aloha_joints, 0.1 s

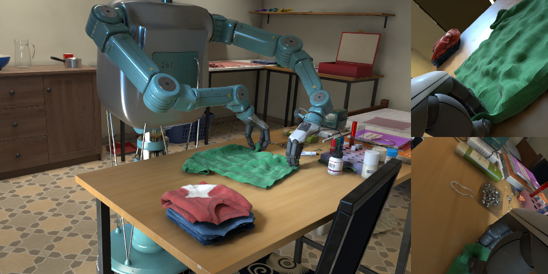R joints 58 -8 -88 79 36 -57 24, 364 199 14, -2 -4 -100, 40 92 -4, 2, tips 16 43 120, 20 58 124, 4 61 124. L joints 86 34 -116 61 -30 43 90, 550 183 18, 1 -7 -100, -13 99 -7, 0, tips 16 -44 122, 21 -59 125, 4 -54 123. Torso joints 278. Base. Camera 1246 -840 440, -71 64 -28, 66 75 4
[1.506, 0.589, -2.027, 1.070, -0.531, 0.743, 1.567, 0.00, 0.016, -0.044, 0.122, 0.021, -0.059, 0.125, 0.004, -0.054, 0.123, 1.014, -0.135, -1.533, 1.379, 0.625, -1.001, 0.415, 0.02, 0.016, 0.043, 0.120, 0.020, 0.058, 0.124, 0.004, 0.061, 0.124, 0.278, 0.000, 0.000, 0.000]

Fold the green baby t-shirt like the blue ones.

[1.506, 0.588, -2.027, 1.069, -0.531, 0.744, 1.567, 0.00, 0.019, -0.067, 0.110, 0.020, -0.039, 0.117, 0.005, -0.051, 0.121, 1.012, -0.130, -1.534, 1.384, 0.624, -1.001, 0.415, 0.00, 0.017, 0.043, 0.121, 0.020, 0.055, 0.123, 0.004, 0.059, 0.124, 0.278, 0.000, 0.000, 0.000]
